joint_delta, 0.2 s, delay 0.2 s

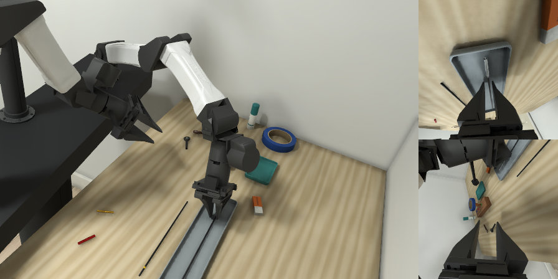R joints 69 17 136 -27 120 -73, 326 42 141, 72 46 -51, -40 -32 -86, 35. L joints 34 69 45 45 70 -61, 533 -40 19, 9 -47 -88, 98 -10 15, 16. Camera 590 -714 730, -13 80 -59, 95 27 16

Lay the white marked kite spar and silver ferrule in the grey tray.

L500499495511501500503
